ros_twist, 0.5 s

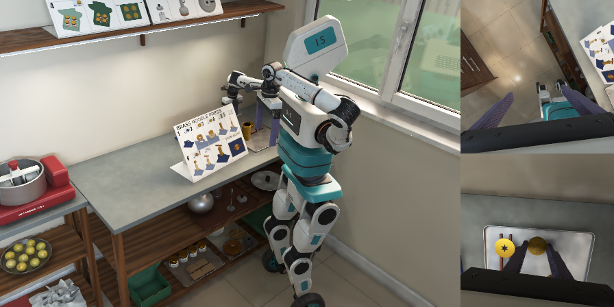R 126 -776 16, 0 0 -100, -96 -29 0, 49. L 333 167 452, 0 0 -100, 0 -100 0, 128. Base. Camera 956 1436 1222, -30 -80 -52, -94 33 5

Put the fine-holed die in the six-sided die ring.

right_twist: {linear: {x: 0.099, y: 0.052, z: 0.097}, angular: {x: 0.00, y: 0.00, z: 0.00}}
right_gripper: {position: 0.039}
left_twist: {linear: {x: 0.000, y: 0.000, z: 0.000}, angular: {x: 0.00, y: 0.00, z: 0.00}}
left_gripper: {position: 0.128}
cmd_vel: {linear: {x: 0.000, y: 0.000}, angular: {z: 0.000}}
